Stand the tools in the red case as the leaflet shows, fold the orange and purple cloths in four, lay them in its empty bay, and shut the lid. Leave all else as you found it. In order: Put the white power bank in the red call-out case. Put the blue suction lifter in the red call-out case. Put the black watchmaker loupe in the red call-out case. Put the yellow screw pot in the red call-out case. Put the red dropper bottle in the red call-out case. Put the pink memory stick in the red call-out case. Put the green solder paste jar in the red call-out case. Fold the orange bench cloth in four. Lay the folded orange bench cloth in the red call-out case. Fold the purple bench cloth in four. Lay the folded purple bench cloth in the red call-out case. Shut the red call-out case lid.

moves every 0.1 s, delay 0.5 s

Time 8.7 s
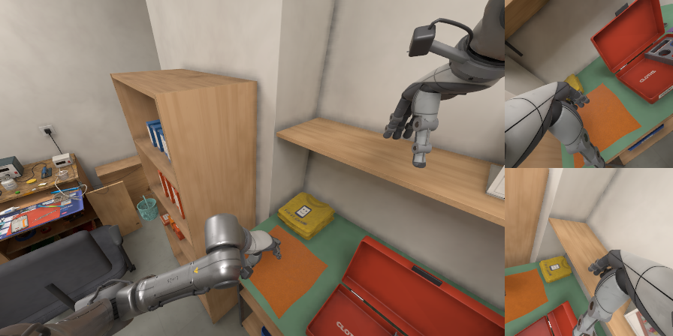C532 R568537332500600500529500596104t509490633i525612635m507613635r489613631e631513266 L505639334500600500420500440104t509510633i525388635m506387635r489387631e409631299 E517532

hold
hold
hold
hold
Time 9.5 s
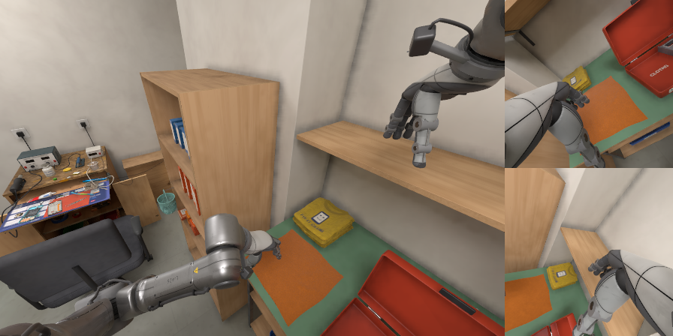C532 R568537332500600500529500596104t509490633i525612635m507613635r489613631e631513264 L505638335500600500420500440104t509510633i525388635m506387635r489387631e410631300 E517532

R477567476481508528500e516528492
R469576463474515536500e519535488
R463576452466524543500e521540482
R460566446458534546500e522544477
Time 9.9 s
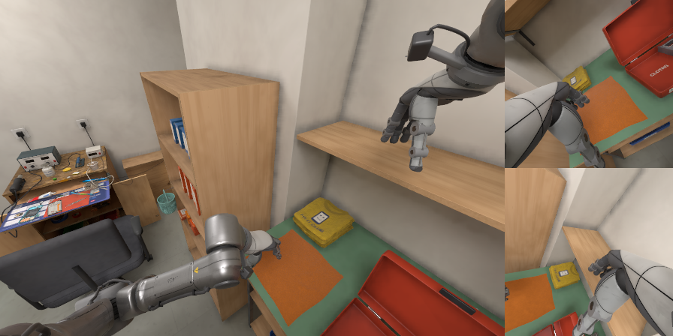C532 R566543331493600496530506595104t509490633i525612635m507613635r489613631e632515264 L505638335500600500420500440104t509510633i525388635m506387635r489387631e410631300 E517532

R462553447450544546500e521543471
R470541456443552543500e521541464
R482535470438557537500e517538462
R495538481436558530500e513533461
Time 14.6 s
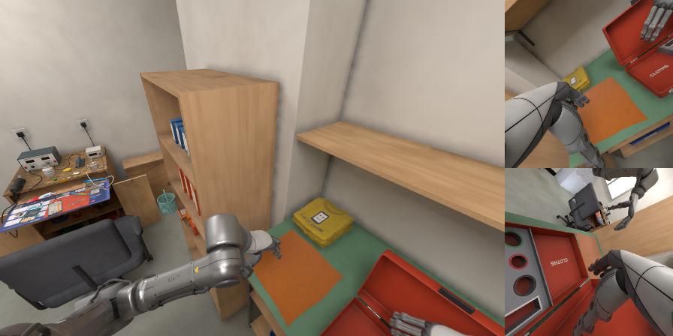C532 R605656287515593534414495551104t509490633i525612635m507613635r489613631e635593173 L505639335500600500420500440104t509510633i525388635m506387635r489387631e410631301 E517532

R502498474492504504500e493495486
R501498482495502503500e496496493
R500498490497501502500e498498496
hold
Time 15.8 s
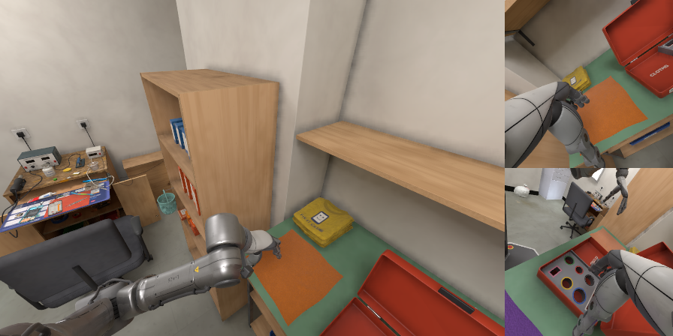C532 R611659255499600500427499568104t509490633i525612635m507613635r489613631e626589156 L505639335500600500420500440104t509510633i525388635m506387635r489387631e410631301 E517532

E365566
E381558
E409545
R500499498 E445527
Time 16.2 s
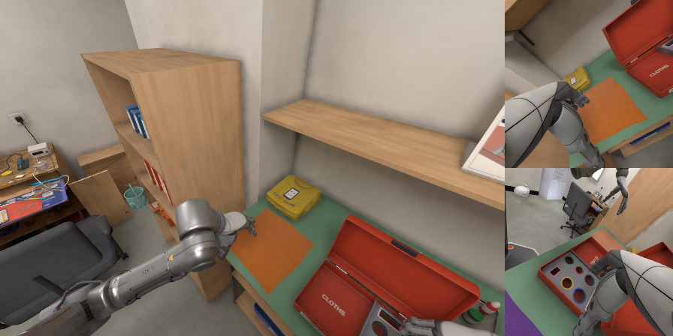C540 R598656288499600500410499544104t509490633i525612635m507613635r489613631e641586197 L473635334500600500441500419104t509510633i525388635m506387635r489387631e392628274 E500540

hold
hold
hold
hold
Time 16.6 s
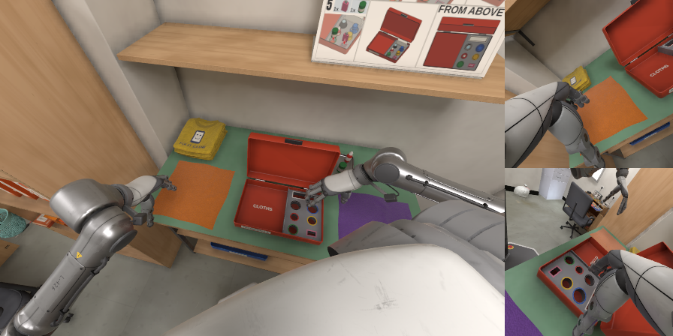C556 R551650336499600500401499490104t509490633i525612635m507613635r489613631e635580282 L420630309500600500493500400104t509510633i525388635m506387635r489387631e384622215 E468556

hold
hold
hold
Rr500498500
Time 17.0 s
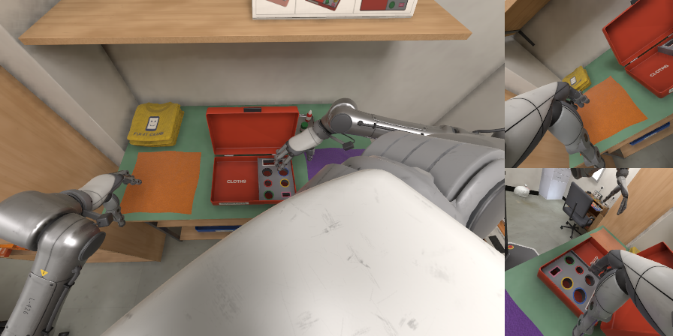C560 R536649344500600500403499476104t509490633i525612635m507613635r489613631e627579301 L410628298500600500507500400104t509510633i525388635m506387635r489387631e387621201 E460560

Rr499479500
Ri501500500r499445485
Rr500437458
Rr501456444
Rr502485457
Rr501498481
Rr501500494
R502499500t501504501i500498501m500498500r500500498
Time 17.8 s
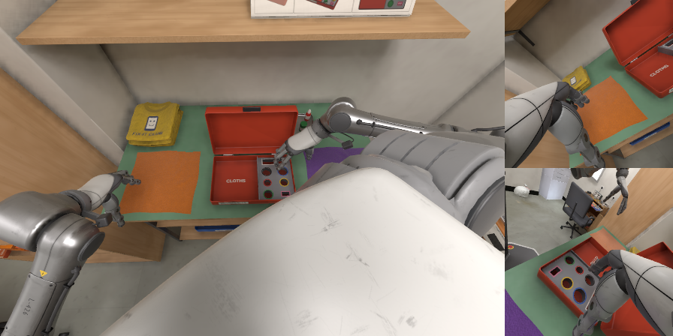C560 R536649344500600500403499476104t509490633i525612635m507613635r487572625e627579301 L410628298500600500507500400104t509510633i525388635m506387635r489387631e387621201 E460560

R511499507t501507501i500494501m500495500
R523499516500502500500t501509500i500491500m500492500
R533499525501503501500t502510500i500492499m500490500
R538499531501504501500t502510500i500495498m500489500
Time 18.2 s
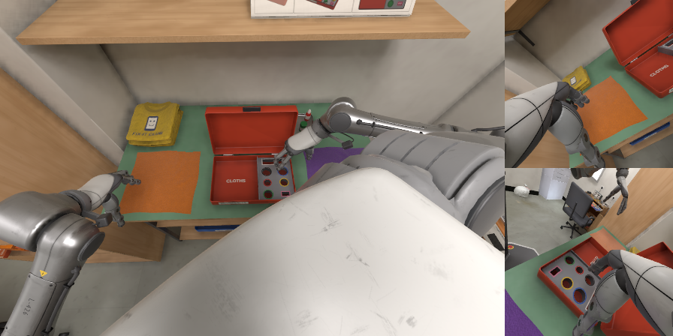C560 R536649344500600500403499476104t509490633i526612635m507613635r489543573e627579301 L410628298500600500507500400104t509510633i525388635m506387635r489387631e387621201 E460560

R539497536500506500500t502510500i500495499m500489500
R537496538500508499500t502510500i500493500m500489500
R534495540500510499500t501504500m500495500
R532494541501511499500t501503500i500494500m500495500
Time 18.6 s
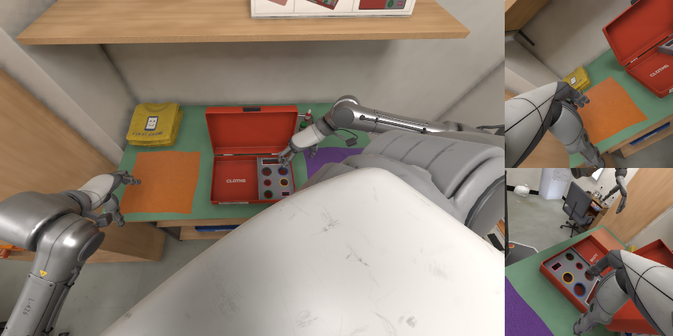C560 R543649349499600500402499478090t510499634i526603637m506606635r489543571e629575300 L410628298500600500507500400104t509510633i525388635m506387635r489387631e387621201 E460560

R531493543501512499500i500495500
R528492544500514499500t500502500i500499500m500499500
R526492546500515499500t500507499i500497500m500497499r500500498
R523491546501515499500t500501500i500499500m500499500r500501500
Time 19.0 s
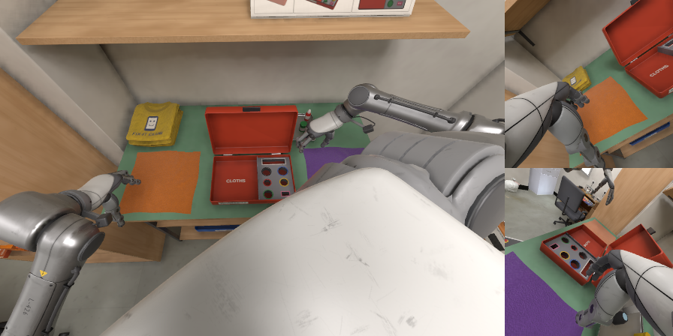C560 R559648365498600500401498488067t512511634i526595635m506592635r489543571e629574301 L410628298500600500507500400104t509510633i525388635m506387635r489387631e387621201 E460560

R520491544501515498500t500505500i500496500m500496500r500500499
R516491540500515498500t499497500i500499500m500501500r500500501e491494521
R512492530500512498500
R508494521501509499500
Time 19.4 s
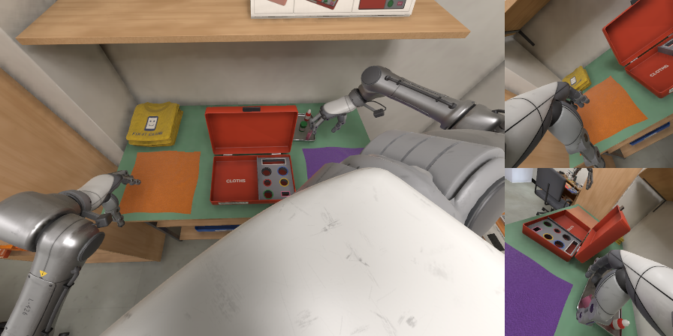C560 R572645385498600500400498507061t512513634i526591635m506590635r489543571e626574308 L410628298500600500507500400104t509510633i525388635m506387635r489387631e387621201 E460560

R504497510
R501498502
hold
hold
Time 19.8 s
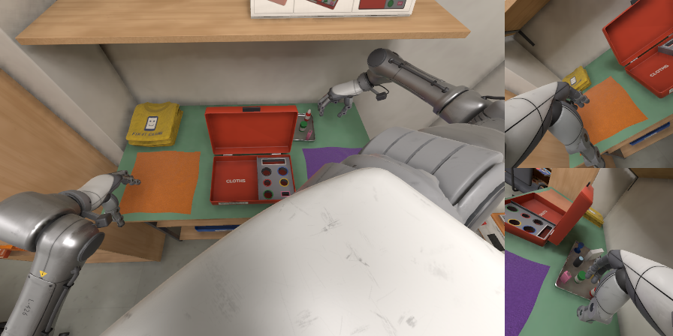C560 R581642404499600499404500529056t513515634i525588635m506588635r489544571e622573317 L410628298500600500507500400104t509510633i525388635m506387635r489387631e387621200 E460560

hold
hold
R499498499
hold
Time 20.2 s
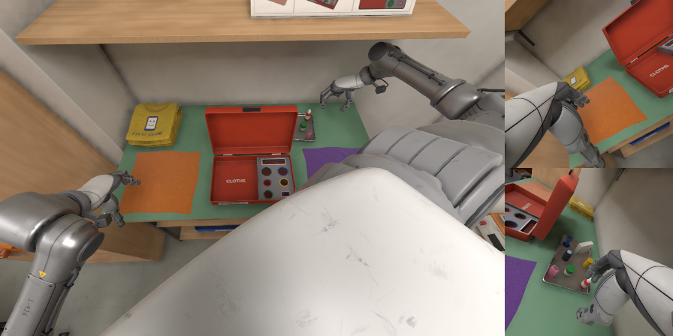C560 R582641408500600500406500534059t512513634i526588635m506589635r489544571e621573318 L410628298500600500507500400104t509510633i525388635m506387635r489387631e387621200 E460560

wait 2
R487505494500495500500t501504500i500497500m500497500
R474510489501490501500t501505500i500495500m500496500
R464512489501485503500i500495500m500496500
R457511492501482504500t500500501i500500501m501500500
R454508498501482503500t500505500i500498500m500498500r500500499
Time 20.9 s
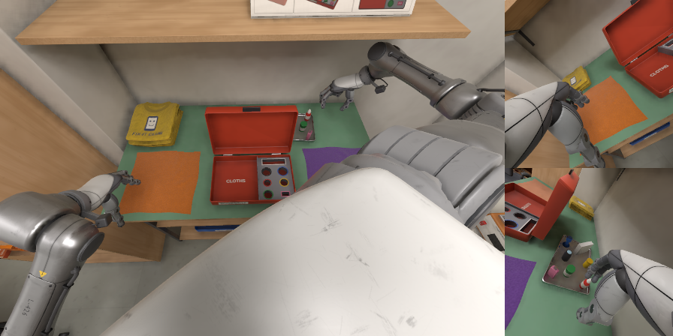C560 R582641408500600500406500534059t512513634i526588635m506589635r489544571e621573318 L410628298500600500507500400104t509510633i525388635m506387635r489387631e387621200 E460560

R453504502500482503500t500500501m500499500r500500501
R453501507499481504500t500501500r500500501
R452498511499481504500t500506499i500496500m500497500r500500499
R451496514500482503500t500501500i500501500m500498501r500500499
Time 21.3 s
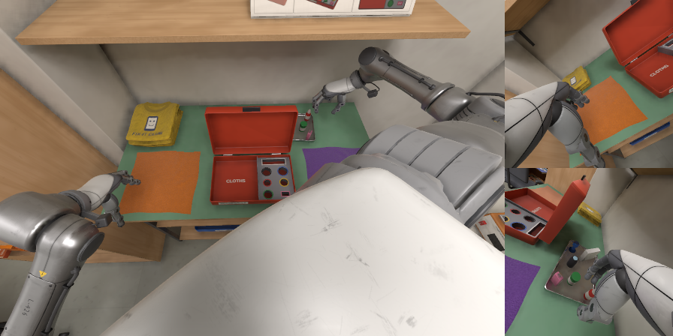C560 R570646405497600501402497517051t513518634i525584635m506585635r489544571e617579322 L410628298500600500507500400104t509510633i525388635m506387635r489387631e387621200 E460560

R452495516500482502500t500499500i500501500
R454496516499483502500r500500501
R457498515499484503500
R466502511499487502500
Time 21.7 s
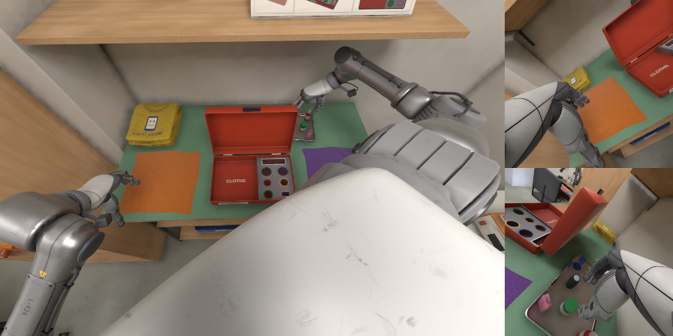C560 R549648407492600499401492489048t513519634i525582635m507584635r489543572e603585335 L410628298500600500507500400104t509510633i525388635m506387635r489387631e387621200 E460560

R477505507500491501500
R489504502
R497500499
hold
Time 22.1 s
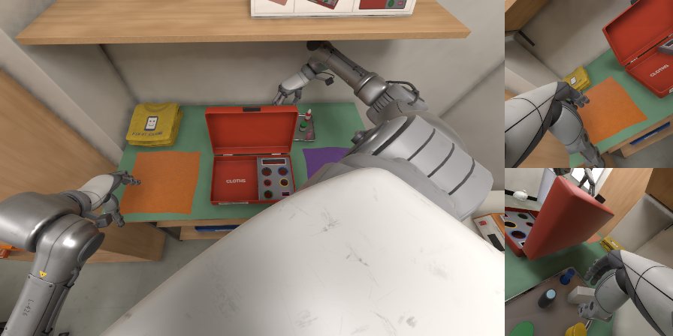C560 R529647414489599495408488463047t513519634i526582635m507582636r489543571e582588350 L410628298500600500507500400104t509510633i525388635m506387635r489387631e387621200 E460560

hold
R500507499t500502500i500498500m500497499
R500514499t501505500i500495500m500494499
R500517499t501505500
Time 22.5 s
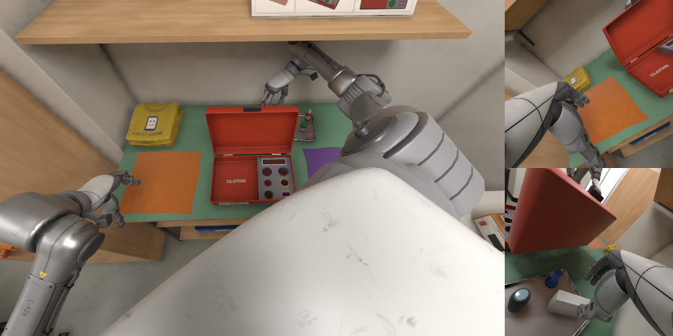C560 R520649417488599493413486453047t513519634i526583635m507582636r489544571e573589354 L411628298500600500507500400104t509510633i525388635m506387635r489387631e388621200 E460560

R500516499t501505500i500495500m500495500
R500516498t501504500i500495500m500496500
R500513498t501504500i500495500m500496500
R500507498t501504500i500495500m500496500
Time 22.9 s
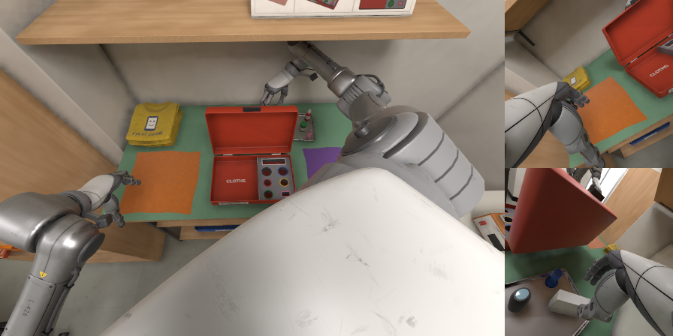C560 R520651417488599494413486453045t513520634i525581635m507581635r489544571e571590354 L411628298500600500507500400104t509510633i525388635m506387635r489387631e387621200 E460560

Rt501504500i500495500m500496500
R500499499t501504500i500495500m500496500
Rt501504500i500495500m500496500
Rt501504500i500495500m500501500
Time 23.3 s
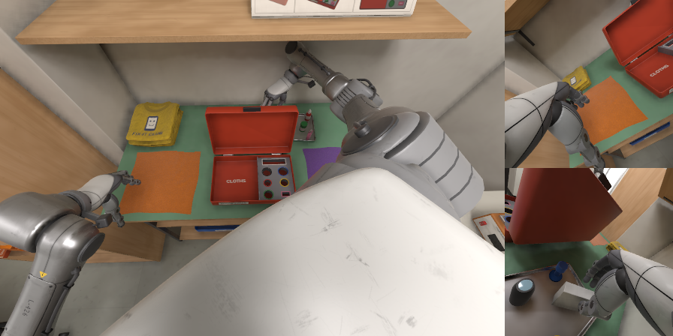C560 R521659417488599493412486454033t514526634i526575635m507574635r489544571e568592354 L411628298500600500507500400104t509510633i525388635m506387635r489387631e387621200 E460560

Rt500499500i500495500
Ri500495500
Rt500504499i500498499m500497499
Rt501512498i499497499m500495499r500500498
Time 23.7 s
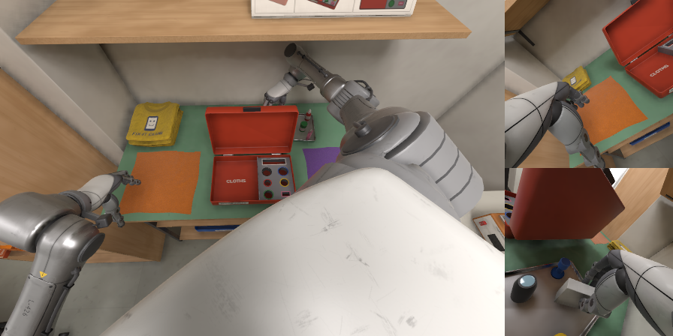C560 R520661418488599494413486454023t515530634i526569635m507570635r489544571e567592355 L411628298500600500507500400104t509510633i525388635m506387635r489387631e387621200 E460560

Rt502517496i499496498m500493498r500500497
Rt501515496i499494498r500500497
Rt501514496i499492497m500492497r500500497
R500498497t501514496r500500497
